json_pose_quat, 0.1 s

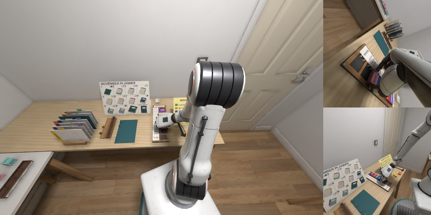R 475 -63 36, 41 -13 -90, 32 95 0, 34, tips 21 28 177, 21 103 178, 9 64 89, -14 61 80, -31 59 73. Base. Camera 15 127 782, 64 -25 -73, -37 -93 0
{"arm": {"position": [0.475, -0.063, 0.036], "rotation": [0.217, 0.158, 0.963, -0.034], "gripper": 0.034, "thumb": [0.021, 0.028, 0.177], "index": [0.021, 0.103, 0.178], "middle": [0.009, 0.064, 0.089], "ring": [-0.014, 0.061, 0.080], "little": [-0.031, 0.059, 0.073]}, "base": [0.000, 0.000, 0.000]}

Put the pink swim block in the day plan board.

{"arm": {"position": [0.475, -0.062, 0.036], "rotation": [0.213, 0.159, 0.964, -0.029], "gripper": 0.020, "thumb": [0.021, 0.029, 0.177], "index": [0.021, 0.102, 0.178], "middle": [0.009, 0.063, 0.091], "ring": [-0.014, 0.061, 0.081], "little": [-0.031, 0.058, 0.074]}}
